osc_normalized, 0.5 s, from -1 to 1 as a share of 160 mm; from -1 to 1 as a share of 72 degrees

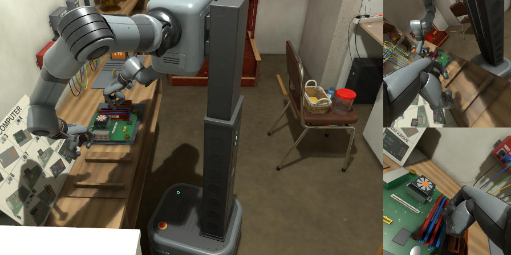R 397 -9 72, 1 0 -100, 96 28 2, 0, tips 23 42 81, 23 45 123, 6 44 75, -13 40 67. L 286 381 157, 0 0 -100, 1 100 0, 16, tips 17 -24 108, 26 -69 109, 6 -44 75, -13 -40 66. Base. Camera -325 1048 872, 25 -76 -60, -95 -31 0

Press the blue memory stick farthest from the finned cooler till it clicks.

[0.014, -0.045, 0.079, 0.000, 0.000, 0.000, 1.00, 0.000, 0.000, 0.000, -0.001, -0.012, -0.002, 0.000, 0.000, 0.000, 0.000, 0.000, 0.000, 0.000, 0.000, 0.000, 0.000, 0.000, 0.000, 0.66, 0.000, 0.000, 0.000, 0.000, 0.000, 0.000, 0.000, 0.000, 0.000, 0.000, 0.000, 0.000, 0.000, 0.000, 0.000]
